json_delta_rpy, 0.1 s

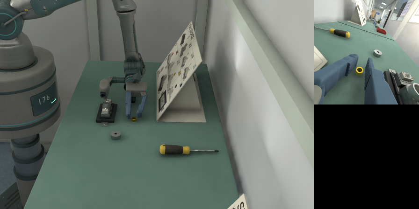R 500 80 853, 40 -85 -35, -90 -43 1, 24. Camera 1051 -894 1601, -35 77 -53, 90 43 3

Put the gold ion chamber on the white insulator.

{"arm": {"position": {"x": 0.1, "y": 0.0, "z": -3.4}}}
